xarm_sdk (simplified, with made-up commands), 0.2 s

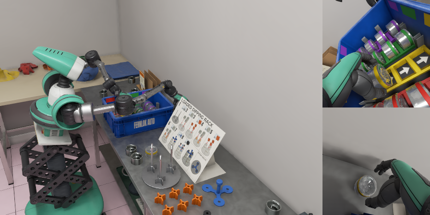R 787 -208 81, 0 -2 -100, 95 -33 1, 74, tips 15 2 124, 24 91 125, 6 92 126, -10 40 66, -21 39 60. L 463 -60 90, 0 0 -100, -100 2 0, 60, tips 16 -8 125, 24 -83 126, 6 -82 125, -10 -43 56, -22 -42 51. Base. Camera -100 -1698 1059, 39 78 -49, 90 -44 1
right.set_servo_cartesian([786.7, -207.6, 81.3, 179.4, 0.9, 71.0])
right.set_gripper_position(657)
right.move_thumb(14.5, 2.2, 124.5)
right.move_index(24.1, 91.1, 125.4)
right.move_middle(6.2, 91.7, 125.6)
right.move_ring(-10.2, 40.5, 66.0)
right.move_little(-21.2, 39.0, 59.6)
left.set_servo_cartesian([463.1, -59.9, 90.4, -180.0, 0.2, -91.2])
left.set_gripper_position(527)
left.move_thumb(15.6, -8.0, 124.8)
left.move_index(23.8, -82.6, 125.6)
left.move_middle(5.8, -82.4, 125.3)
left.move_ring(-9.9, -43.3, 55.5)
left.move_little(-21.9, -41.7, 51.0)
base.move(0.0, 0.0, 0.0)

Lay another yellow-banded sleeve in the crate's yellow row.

right.set_servo_cartesian([786.8, -207.1, 78.8, 179.4, 0.9, 71.0])
right.set_gripper_position(658)
right.move_thumb(14.4, 2.1, 124.5)
right.move_index(24.1, 91.2, 125.4)
right.move_middle(6.1, 91.8, 125.7)
right.move_ring(-10.3, 40.2, 65.6)
right.move_little(-21.5, 38.7, 59.7)
left.set_servo_cartesian([463.2, -60.0, 89.5, -180.0, 0.1, -91.2])
left.set_gripper_position(399)
left.move_thumb(18.1, -44.1, 117.7)
left.move_index(22.6, -65.1, 123.5)
left.move_middle(5.4, -64.4, 121.2)
left.move_ring(-10.0, -43.5, 55.4)
left.move_little(-21.5, -41.7, 51.0)
